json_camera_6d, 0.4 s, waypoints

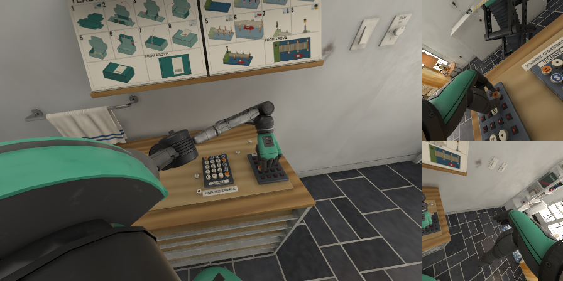R 335 -134 109, 10 75 65, 67 -53 51, 96, tips 15 -12 123, 21 106 124, 4 106 125, -13 107 122, -28 104 102. L 200 103 570, 10 75 65, -8 -65 76, 6, tips 16 -32 124, 15 -61 126, 6 -44 67, -10 -42 59, -22 -40 54. Base. Head 43 34. Camera 1284, -10 -75 -65
{"right": {"position": [0.335, -0.134, 0.109], "rotation": [-0.732, -0.386, 0.562, 0.674, -0.532, 0.513], "gripper": 0.096, "thumb": [0.015, -0.012, 0.123], "index": [0.021, 0.106, 0.124], "middle": [0.004, 0.106, 0.125], "ring": [-0.013, 0.107, 0.122], "little": [-0.028, 0.104, 0.102]}, "left": {"position": [0.200, 0.103, 0.570], "rotation": [-0.992, 0.124, 0.003, -0.078, -0.648, 0.757], "gripper": 0.006, "thumb": [0.016, -0.032, 0.124], "index": [0.015, -0.061, 0.126], "middle": [0.006, -0.044, 0.067], "ring": [-0.010, -0.042, 0.059], "little": [-0.022, -0.040, 0.054]}, "base": [0.000, 0.000, 0.000], "head": [0.750, 0.601]}

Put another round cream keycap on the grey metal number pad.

{"right": {"position": [0.335, -0.134, 0.108], "rotation": [-0.732, -0.386, 0.562, 0.674, -0.532, 0.513], "gripper": 0.096, "thumb": [0.015, -0.012, 0.123], "index": [0.021, 0.106, 0.124], "middle": [0.004, 0.106, 0.125], "ring": [-0.013, 0.107, 0.122], "little": [-0.028, 0.104, 0.102]}, "left": {"position": [0.204, 0.113, 0.578], "rotation": [-0.993, 0.118, 0.010, -0.070, -0.649, 0.757], "gripper": 0.000, "thumb": [0.017, -0.037, 0.123], "index": [0.016, -0.057, 0.124], "middle": [0.006, -0.044, 0.067], "ring": [-0.010, -0.042, 0.058], "little": [-0.021, -0.041, 0.053]}, "base": [0.000, 0.000, 0.000], "head": [0.750, 0.601]}
